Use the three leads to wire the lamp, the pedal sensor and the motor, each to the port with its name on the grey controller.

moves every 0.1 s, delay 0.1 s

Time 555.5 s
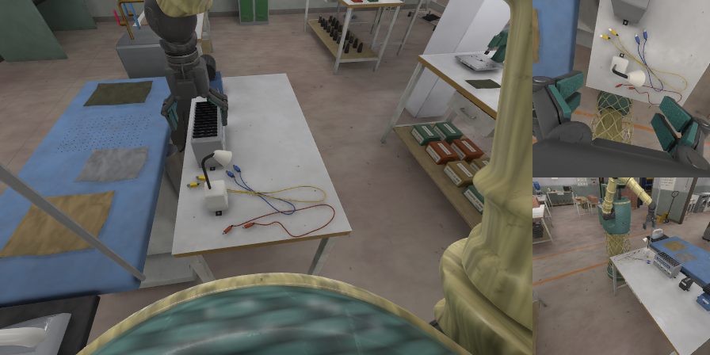C549 R459585373500600500599500513112e535461308 E492550

hold
E490499
E468495
E443491
E431489
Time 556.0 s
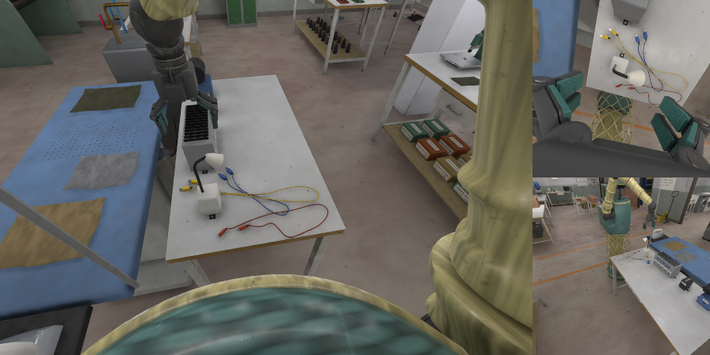C548 R444586367500600500597500524112e527461311 E486549

E442491
hold
hold
hold
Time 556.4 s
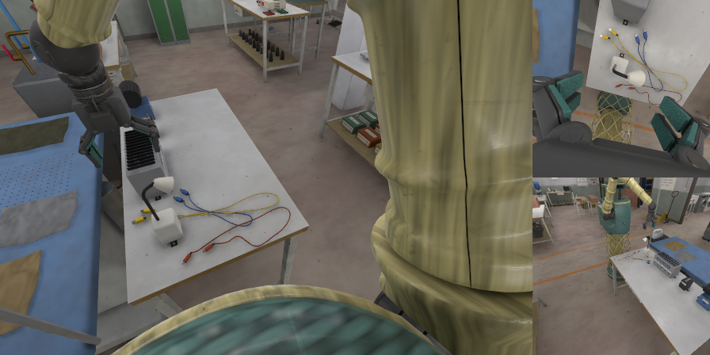C546 R419586353499600500591500542112e511461315 E475547

hold
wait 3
B500500498
B500500491
B500500482
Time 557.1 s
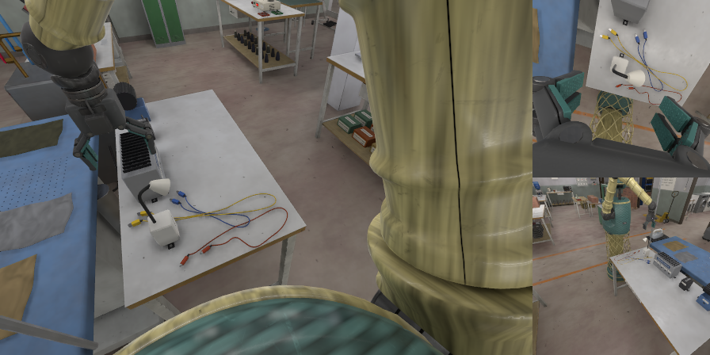C546 R418586353500600500590500543112e510461315 E474547

B500500473
B500500463
R501500501 B500500455
B500500447
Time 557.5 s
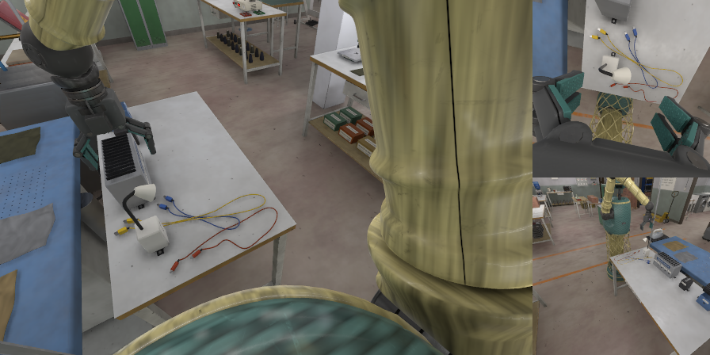C546 R418586353500600500590500543112e510461315 E474547

R501499500 B500500440
B500500434
B500500430
R501500500 B500500425
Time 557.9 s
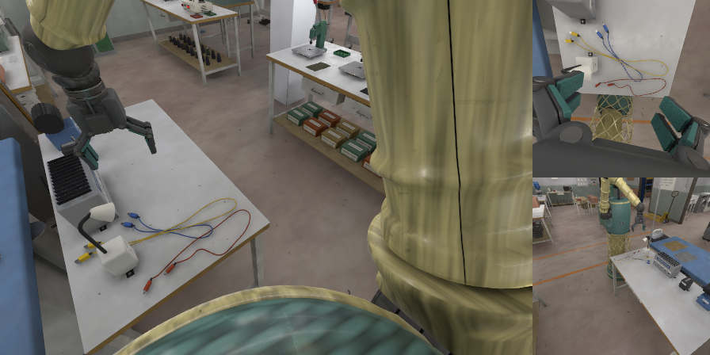C546 R418586353500600500590500543112e511461315 E474547

B500500422
B500500420
B500500420
B500500420
